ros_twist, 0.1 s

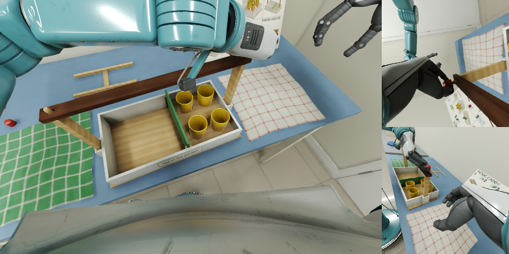R 462 -380 266, -32 27 -91, 65 76 0, 52, tips 15 13 124, 21 80 125, 4 80 125. L 454 -154 277, 78 -20 -59, 24 97 -1, 9, tips 15 -31 124, 15 -64 125, 7 -45 64. Base. Camera 145 -5 492, 47 -4 -88, -8 -100 0

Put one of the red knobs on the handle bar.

right_twist: {linear: {x: 0.000, y: 0.000, z: 0.000}, angular: {x: 0.00, y: 0.00, z: 0.00}}
right_gripper: {position: 0.052}
right_thumb: {thumb_x: 0.000, thumb_y: 0.000, thumb_z: 0.000}
right_index: {index_x: 0.000, index_y: 0.000, index_z: 0.000}
right_middle: {middle_x: 0.000, middle_y: 0.000, middle_z: 0.000}
left_twist: {linear: {x: 0.000, y: 0.000, z: -0.008}, angular: {x: 0.00, y: 0.00, z: 0.00}}
left_gripper: {position: 0.000}
left_thumb: {thumb_x: 0.000, thumb_y: 0.000, thumb_z: 0.000}
left_index: {index_x: 0.000, index_y: 0.000, index_z: 0.000}
left_middle: {middle_x: 0.000, middle_y: 0.000, middle_z: 0.000}
cmd_vel: {linear: {x: 0.000, y: 0.000}, angular: {z: 0.00}}
